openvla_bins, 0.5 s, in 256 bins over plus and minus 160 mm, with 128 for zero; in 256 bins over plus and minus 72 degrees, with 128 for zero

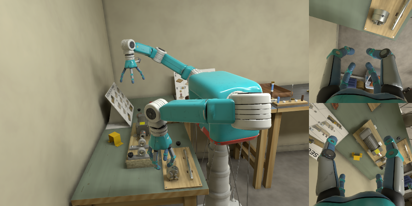R -143 -154 1252, 9 94 34, 15 32 -94, 126, tips 0 -73 123, 72 0 123, 0 72 123, -72 0 123. L 28 226 735, 9 94 33, 47 -33 82, 41, tips 0 27 123, 27 0 123, 0 -27 123, -27 0 123. Base. Camera 634, -8 -94 -33

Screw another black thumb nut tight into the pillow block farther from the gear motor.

128 128 129 128 128 128 255 128 128 128 128 128 128 128 128 128 128 128 128 128 128 128 128 128 128 83 128 128 128 128 128 128 128 128 128 128 128 128 126 128 129
